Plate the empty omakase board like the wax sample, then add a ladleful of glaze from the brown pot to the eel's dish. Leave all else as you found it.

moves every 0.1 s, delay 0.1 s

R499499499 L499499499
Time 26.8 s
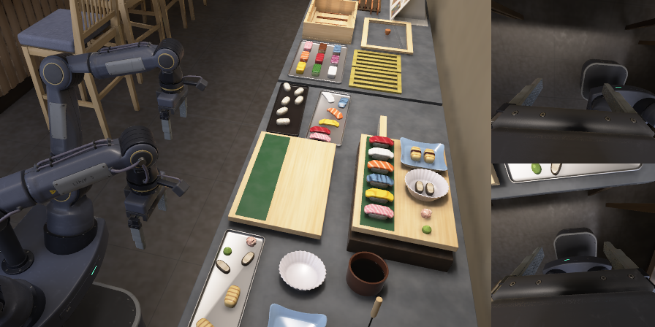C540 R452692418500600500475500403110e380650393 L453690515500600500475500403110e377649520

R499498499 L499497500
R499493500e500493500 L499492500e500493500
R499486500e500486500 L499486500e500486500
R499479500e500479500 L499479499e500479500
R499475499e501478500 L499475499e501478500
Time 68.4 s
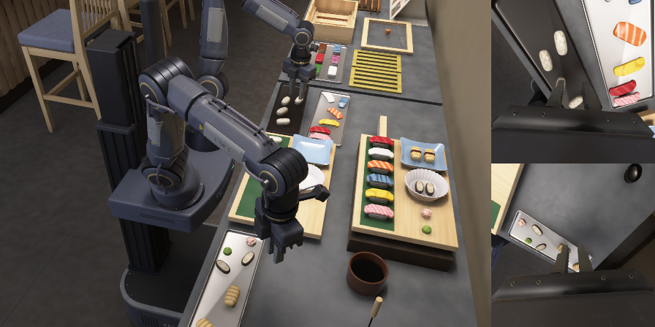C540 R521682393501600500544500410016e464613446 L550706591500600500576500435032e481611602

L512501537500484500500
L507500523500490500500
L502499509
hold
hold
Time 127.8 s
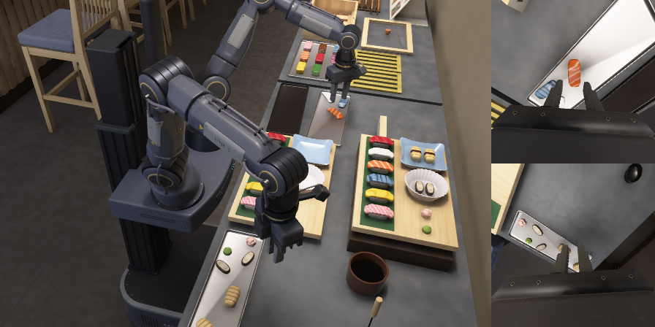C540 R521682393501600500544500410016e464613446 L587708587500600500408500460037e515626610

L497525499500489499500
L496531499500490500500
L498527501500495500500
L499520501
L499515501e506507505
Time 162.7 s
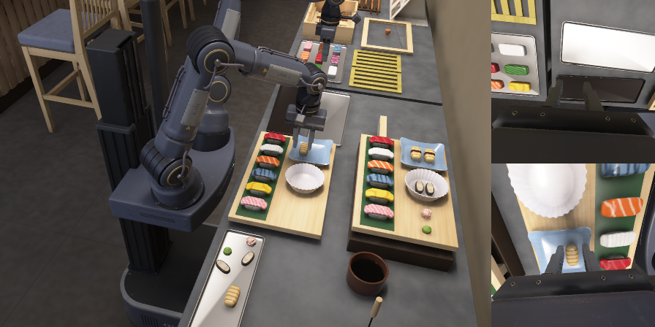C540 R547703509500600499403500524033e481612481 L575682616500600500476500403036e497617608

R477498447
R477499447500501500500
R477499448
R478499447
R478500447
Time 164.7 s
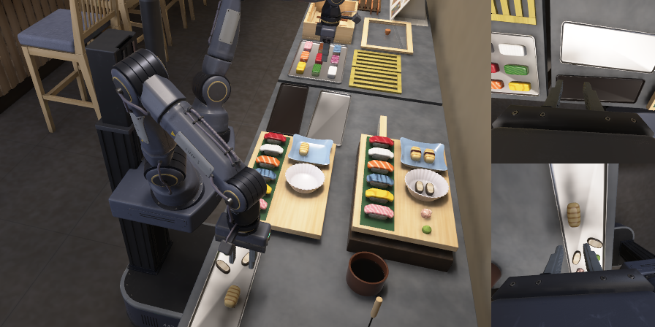C540 R503705402500600500404499529036e451611448 L575682616500600500476500403036e497617608

R491503479
hold
hold
R499499501
hold
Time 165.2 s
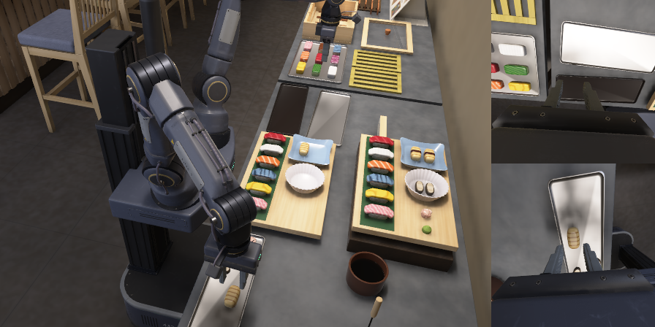C540 R499707393500600501404499529036e457611447 L575682616500600500476500403036e497617608

hold
hold
R499500502
hold
hold
R500499500
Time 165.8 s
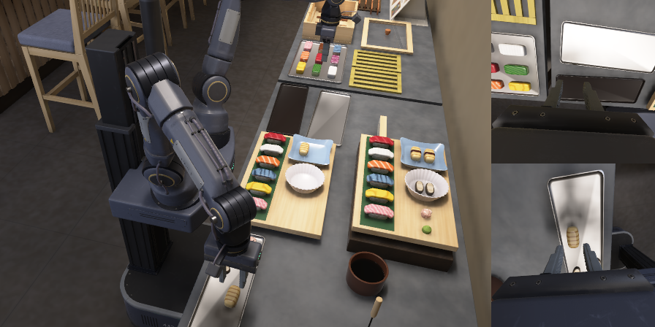C540 R499707393500600501404499529036e456611447 L575682616500600500476500403036e497617608

hold
R499506500
R498519499499499500500
R498528499
R499528499500499499500
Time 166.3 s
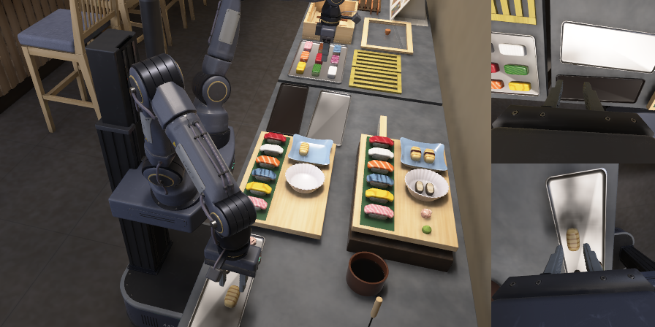C540 R499712393499600500404499529036e458612447 L575682616500600500476500403036e497617608

R499523500e520505497
R499518500e516504498
R500511501
R499505500
hold
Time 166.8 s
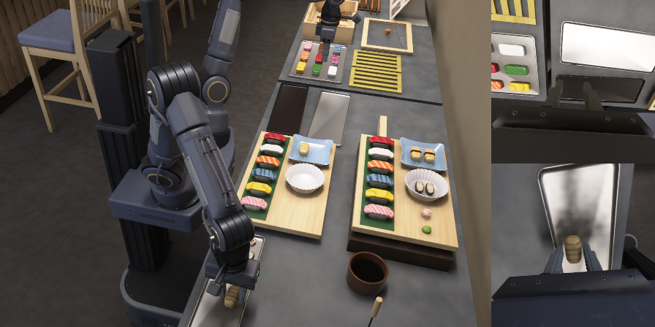C540 R499722393500600500404500528036e467614445 L575682616500600500476500403036e497617608

hold
R499499500500500500487
hold
hold
hold
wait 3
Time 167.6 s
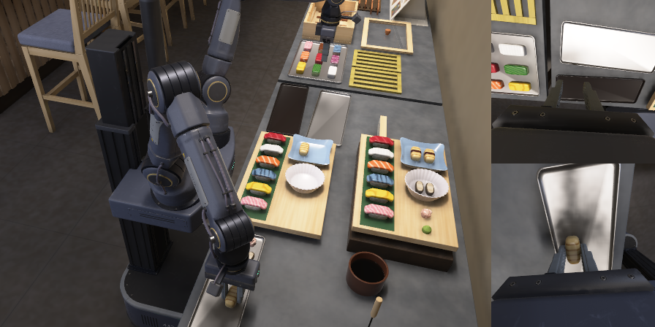C540 R499722393500600500404500528025e467614445 L575682616500600500476500403036e497617608

hold
R500486500
R500471502
R503458509500499500500
R508454518
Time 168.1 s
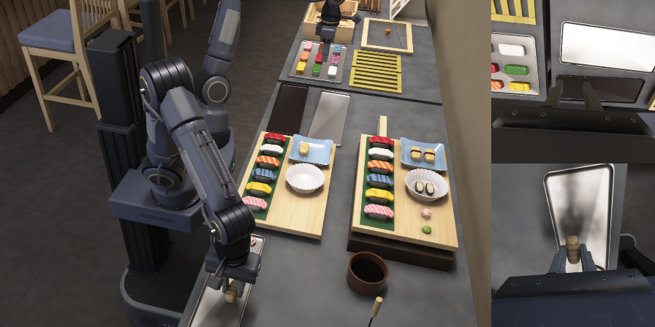C540 R499714393500600500404500528024e463613446 L575682616500600500476500403036e497617608

R516463532
R521480544
R525492552
R526497553500499500500
R526499553
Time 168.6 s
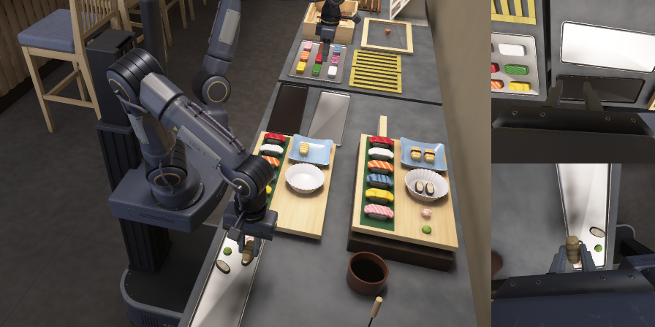C540 R509702413500600500404500527024e447611449 L575682616500600500476500403036e497617608

R526500554
R526500554
R525500552
R526499553
R526499554501499500500
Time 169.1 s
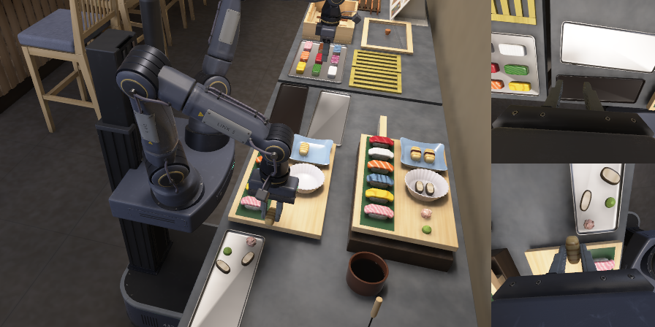C540 R523702440500600499404500527024e451610451 L575682616500600500476500403036e497617608

R526499553
R526500552
R526500552
R525499552500499499500
R526499553e528501530
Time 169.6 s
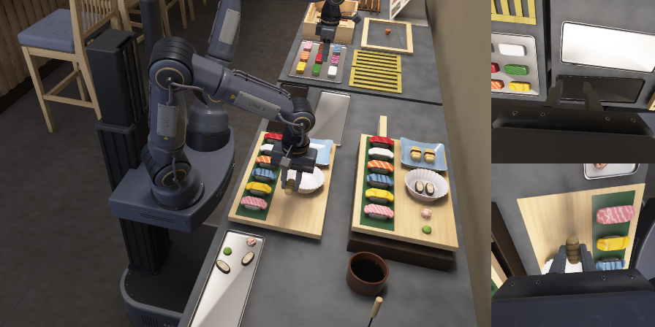C540 R536702467499600500403500526024e465609459 L575682616500600500476500403036e497617608

R525499552
R526500553
R525500551
R526499552501499500500
R525500551
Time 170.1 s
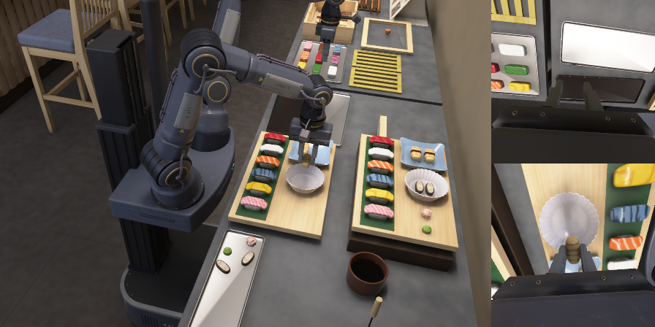C540 R550702494500600499403500525024e479611475 L575682616500600500476500403036e497617608

R524503549
R521508543
R514516527
R507522515
R502521504
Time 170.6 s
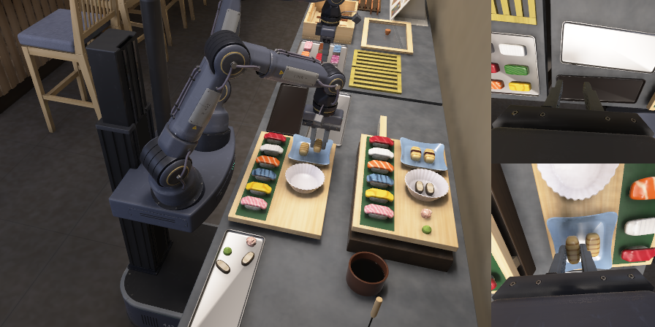C540 R560707515499600500403499524024e492618490 L575682616500600500476500403036e497617608

R499515500500499499509
R498508499
R499502499
hold
hold
hold
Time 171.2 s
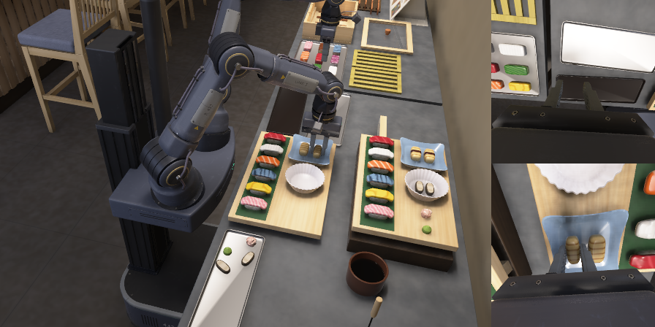C540 R561712516500600500403500523024e494620491 L575682616500600500476500403036e497617608

hold
hold
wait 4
R499499498
hold
hold
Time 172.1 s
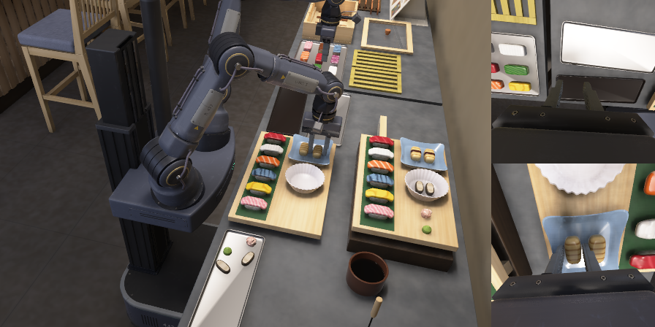C540 R561712516500600500403500524033e494620491 L575682616500600500476500403036e497617608

hold
R497486498500499500500
R494474494500497500500
R484473480500491500500
R473482465500485500497
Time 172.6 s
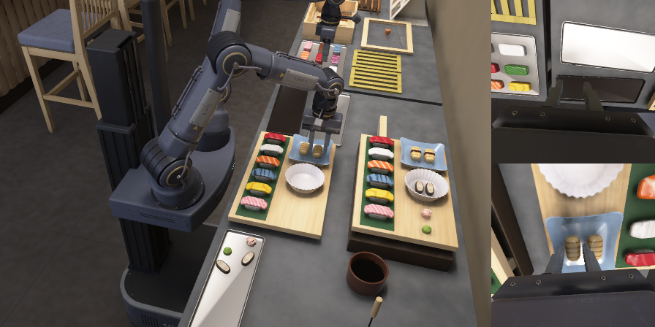C540 R560707515500600500402500522033e492618490 L575682616500600500476500403036e497617608

R466490456501482500500
R465494454500481500500
R465497454500481501500
R466499455499481501500
R466500454499482500500
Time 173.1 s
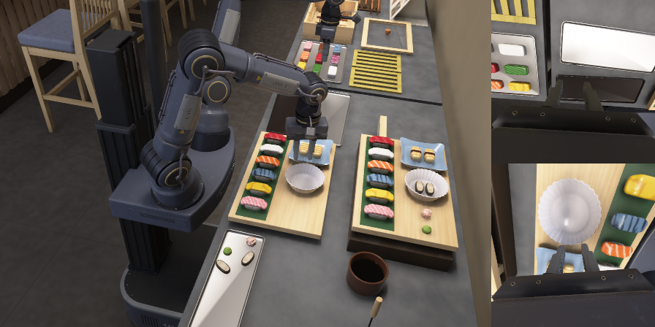C540 R545702494500600500400500491030e476610472 L575682616500600500476500403036e497617608

R465500454500482500500
R465499454500482500500
R466499455500481501500
R465500454499481501500
R465501454499481500500
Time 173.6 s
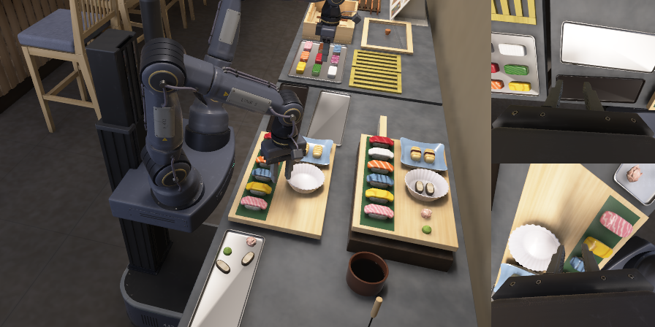C540 R528702471500600500408500460030e458609455 L575682616500600500476500403036e497617608

R465501454500481500500
R465502453500481500500
R466504455499482501500
R466506455499481501500
R466507456499481500500
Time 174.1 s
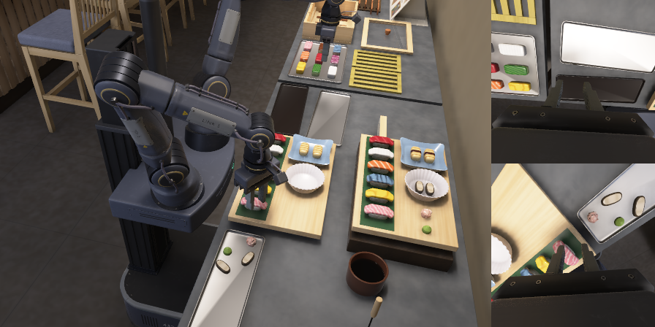C540 R510703448500600500427500432030e439612447 L575682616500600500476500403036e497617608

R468508459500483500500
R472508463500485500500
R477508470499487501500e487505498
R486505483499492500500
hold
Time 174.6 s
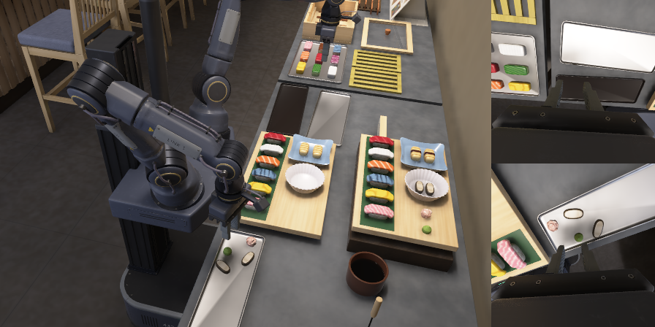C540 R495707428500600500449500414030e427616445 L575682616500600500476500403036e497617608

R499499499
R500499500
R500501500
R501512500
R501524500
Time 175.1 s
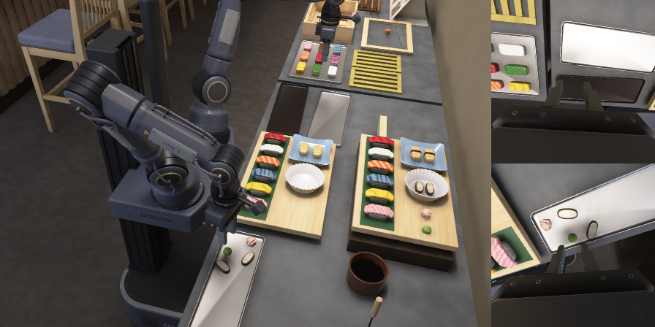C540 R494708426500600500452500413030e426616445 L575682616500600500476500403036e497617608

R501529500
R500527500
R500521500
R499515500500500500500
R499508500
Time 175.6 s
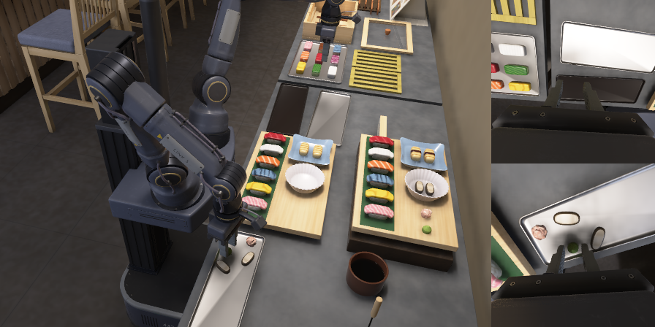C540 R495721426500600500451500413030e438612447 L575682616500600500476500403036e497617608

hold
hold
R499499500500500500490
hold
hold
hold
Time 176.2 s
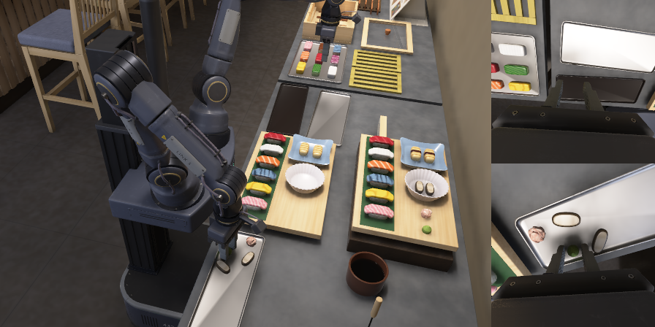C540 R495723426499600500451500413030e441612448 L575682616500600500476500403036e497617608

hold
hold
hold
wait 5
R500488501
R502476502
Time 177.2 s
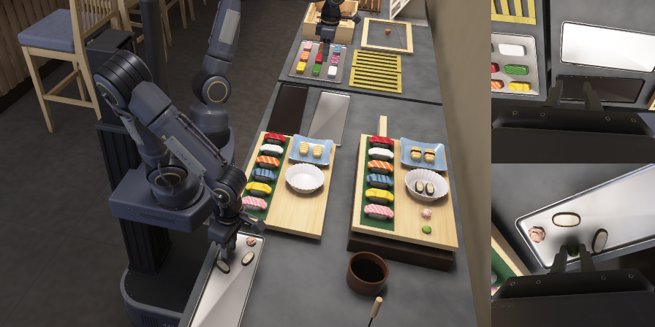C540 R495723426499600500451500413021e441612448 L575682616500600500476500403036e497617608

R510466505
R520463510
R532469515
R541479520
R546489522
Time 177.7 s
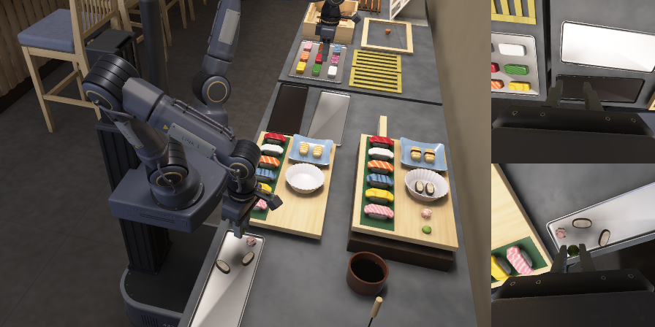C540 R505706431500600500451500413021e435613446 L575682616500600500476500403036e497617608

R547495522
R548500523
R547503523
R542505520
R535508517
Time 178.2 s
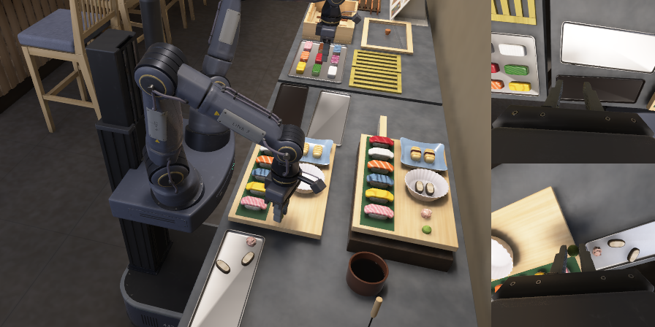C540 R530706442499600500452499413021e460610453 L575682616500600500476500403036e497617608

R525514512
R513518506e523504510
R504517501
R500513500500500499509
R499506500
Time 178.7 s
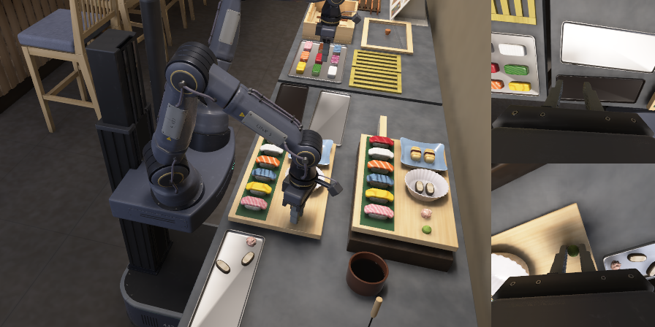C540 R539713447499600500451499413021e474612459 L575682616500600500476500403036e497617608

hold
hold
hold
R499500499
hold
hold
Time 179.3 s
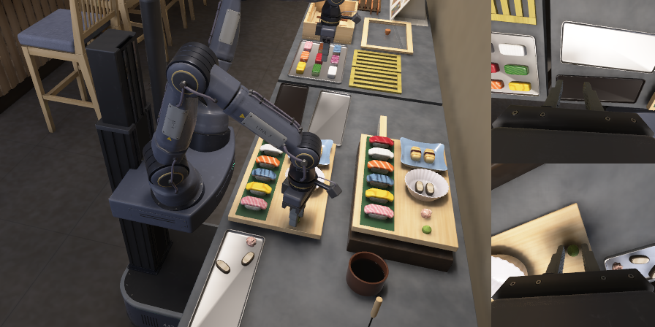C540 R539714447500600500451500413030e475612459 L575682616500600500476500403036e497617608

hold
R498487499500498500500
R497477498500495500500
R493478495500490500500
R488486491500484500500
R485492488500481500500
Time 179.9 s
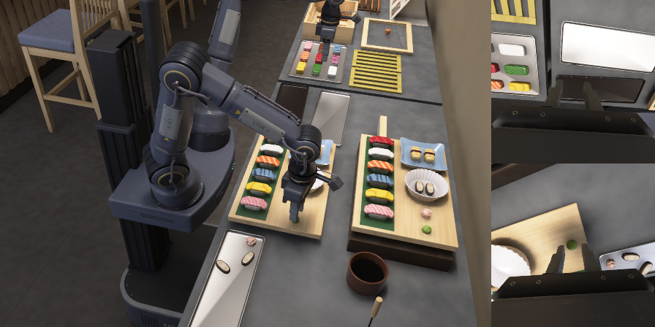C540 R538708446500600500458500409030e470611458 L575682616500600500476500403036e497617608

R484495487500480500500
R484497487500480500500
R484498487500480500500
R483499487500481500500
R484499487500481500500
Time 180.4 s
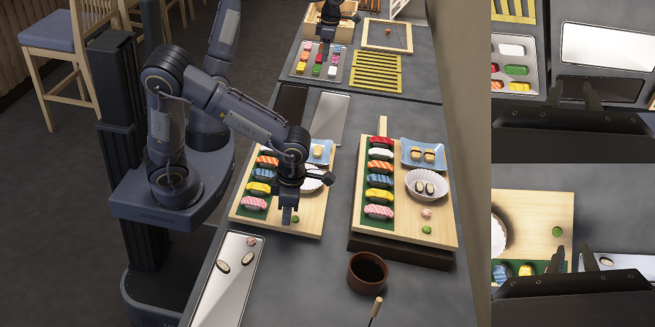C540 R530705440500600500492500400030e462610453 L575682616500600500476500403036e497617608

R483499486500481500500
R484499487500481500500
R483500487499480500500
R484500487499480500500
R484500487500480500500
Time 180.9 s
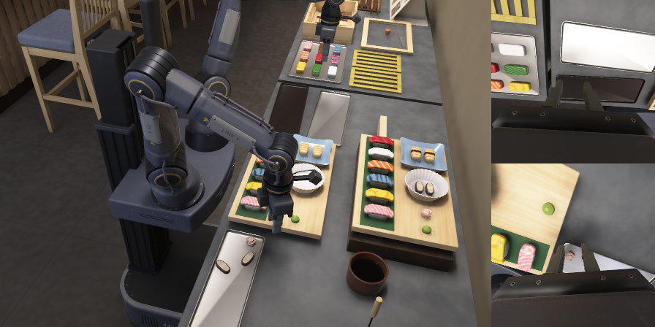C540 R523705433500600500526500403030e455611450 L575682616500600500476500403036e497617608

R484500486500481500500
R483501487500481500500
R483501487500480500500
R483501487500480500500
R484500487500481500500
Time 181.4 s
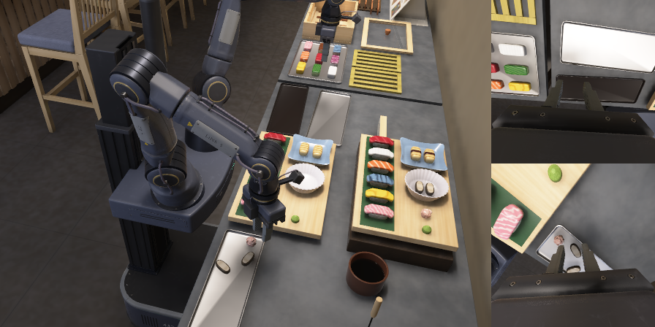C540 R515706426500600500558500418030e448611448 L575682616500600500476500403036e497617608

R484501487500480500500
R485501488499482500500
R489500492499488500500
hold
R499499499500499500500
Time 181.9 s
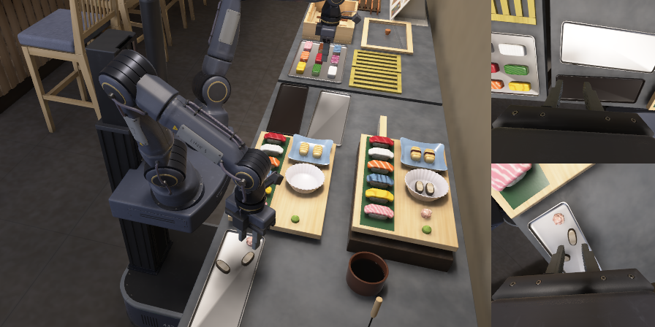C540 R508706420500600500580499439030e443611448 L575682616500600500476500403036e497617608

R500500500
hold
hold
hold
R499512501500498500500
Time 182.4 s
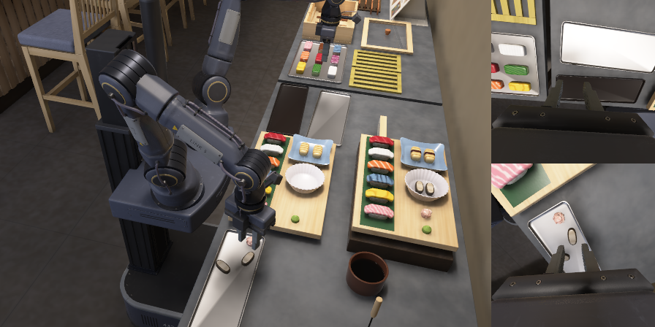C540 R508706420500600500580500440030e444611448 L575682616500600500476500403036e497617608

R499525502501495500500
R498530502
R498527501500498500500 L499499500
R499521500
R499515500
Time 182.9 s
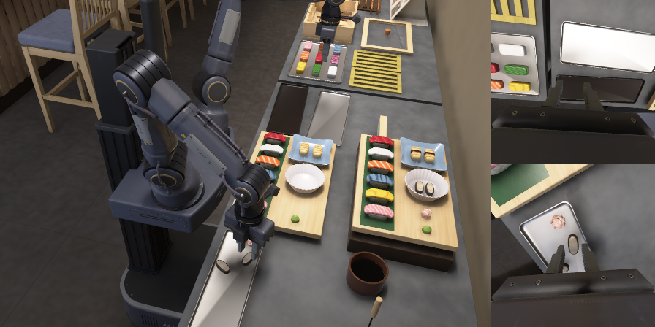C540 R507718421500600500583500444030e451611448 L575682616500600500476500403036e497617608

R497507501
R496502502
hold
R498500501
R498502501
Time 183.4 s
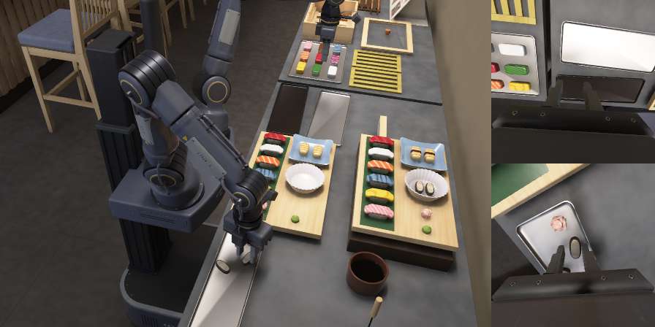C540 R507721421500600500583500444030e453611448 L575682616500600500476500403036e497617608

R498504500
hold
hold
hold
R499499501500500500486
hold
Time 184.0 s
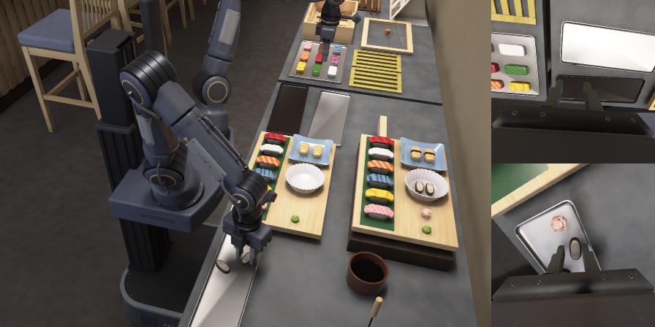C540 R506722421500600500583500444030e454611448 L575682616500600500476500403036e497617608

R499500500
hold
hold
hold
hold
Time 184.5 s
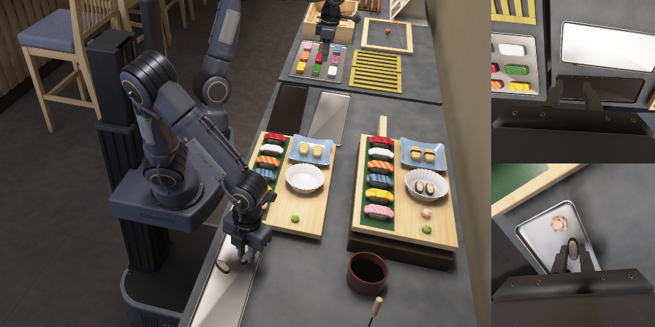C540 R506722421500600500583500444019e454611448 L575682616500600500476500403036e497617608

hold
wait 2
R500486501500499500500
R501472502500498500500
R507460510500496500500
R513456519500494500500
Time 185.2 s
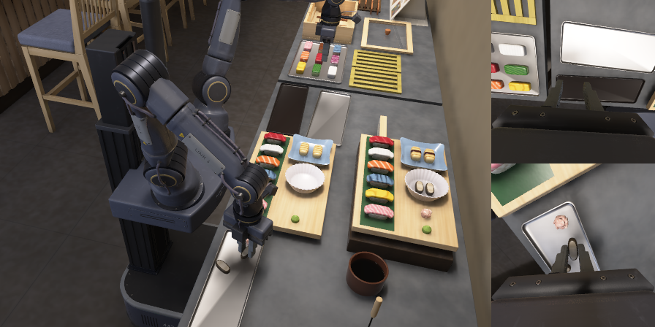C540 R507715422500600500584500446018e450611448 L575682616500600500476500403036e497617608

R522462530500493500500
R528472539500493500500
R532484544500494500500
R534491546501494500500
R535496548501493500500
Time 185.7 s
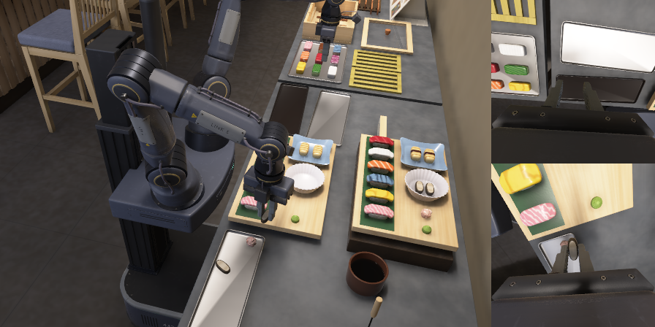C540 R520700440500600499590500455018e447611449 L575682616500600500476500403036e497617608

R534499547500493500500
R534500547500493499500e536498517
R534500547501493499500
R535501547501493499500
R534503546500493500500
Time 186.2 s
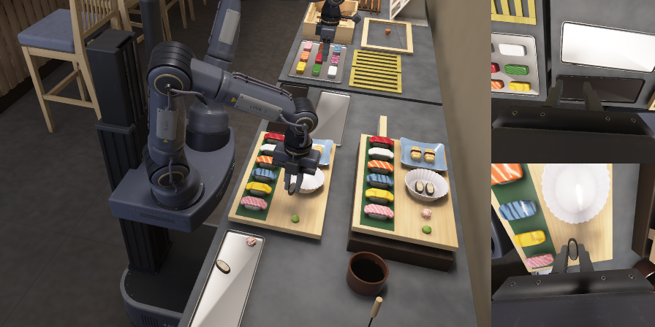C540 R538700464500600500594500467018e465610455 L575682616500600500476500403036e497617608

R531508543500494500500
R527512538501495499500
R516519523501496499500
R506524509
R500522501
